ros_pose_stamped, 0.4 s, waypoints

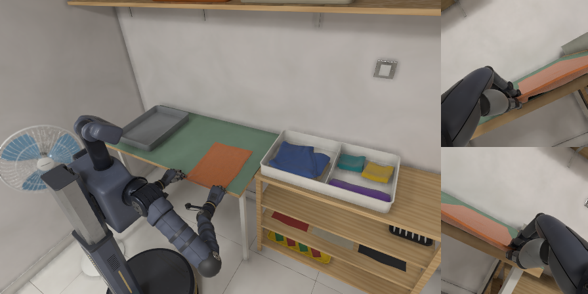R 475 -205 782, 71 30 -63, 65 8 76, 0, tips 15 38 125, 18 50 125, 4 49 127, -13 47 122, -27 49 110. L 446 36 782, 76 -13 -63, -65 -8 -76, 0, tips 15 -43 126, 25 -53 126, 3 -50 127, -13 -47 122, -28 -49 110. Base. Camera -283 -960 1880, 59 54 -60, 62 -78 -9
right_pose: {position: {x: 0.4754, y: -0.2046, z: 0.7822}, orientation: {x: 0.565, y: 0.705, z: 0.377, w: 0.202}}
right_gripper: {position: 0.0000}
right_thumb: {thumb_x: 0.0150, thumb_y: 0.0376, thumb_z: 0.1250}
right_index: {index_x: 0.0183, index_y: 0.0502, index_z: 0.1254}
right_middle: {middle_x: 0.0040, middle_y: 0.0490, middle_z: 0.1269}
right_ring: {ring_x: -0.0127, ring_y: 0.0473, ring_z: 0.1217}
right_little: {little_x: -0.0274, little_y: 0.0491, little_z: 0.1096}
left_pose: {position: {x: 0.4460, y: 0.0365, z: 0.7820}, orientation: {x: -0.646, y: 0.633, z: -0.351, w: 0.245}}
left_gripper: {position: 0.0000}
left_thumb: {thumb_x: 0.0147, thumb_y: -0.0433, thumb_z: 0.1255}
left_index: {index_x: 0.0249, index_y: -0.0528, index_z: 0.1265}
left_middle: {middle_x: 0.0026, middle_y: -0.0496, middle_z: 0.1266}
left_ring: {ring_x: -0.0127, ring_y: -0.0468, ring_z: 0.1220}
left_little: {little_x: -0.0276, little_y: -0.0486, little_z: 0.1096}
base: {forward: 0.0000, left: 0.0000, turn_left: 0.000}

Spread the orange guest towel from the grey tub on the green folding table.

right_pose: {position: {x: 0.4805, y: -0.2031, z: 0.7924}, orientation: {x: 0.607, y: 0.727, z: 0.293, w: 0.133}}
right_gripper: {position: 0.0005}
right_thumb: {thumb_x: 0.0174, thumb_y: 0.0599, thumb_z: 0.1164}
right_index: {index_x: 0.0192, index_y: 0.0372, index_z: 0.1206}
right_middle: {middle_x: 0.0048, middle_y: 0.0408, middle_z: 0.1225}
right_ring: {ring_x: -0.0127, ring_y: 0.0480, ring_z: 0.1217}
left_pose: {position: {x: 0.4508, y: 0.0369, z: 0.7914}, orientation: {x: -0.689, y: 0.651, z: -0.274, w: 0.162}}
left_gripper: {position: 0.0002}
left_thumb: {thumb_x: 0.0173, thumb_y: -0.0678, thumb_z: 0.1155}
left_index: {index_x: 0.0200, index_y: -0.0373, index_z: 0.1203}
left_middle: {middle_x: 0.0045, middle_y: -0.0414, middle_z: 0.1223}
left_ring: {ring_x: -0.0126, ring_y: -0.0477, ring_z: 0.1220}
left_little: {little_x: -0.0276, little_y: -0.0486, little_z: 0.1095}
base: {forward: 0.0001, left: 0.0000, turn_left: 0.000}
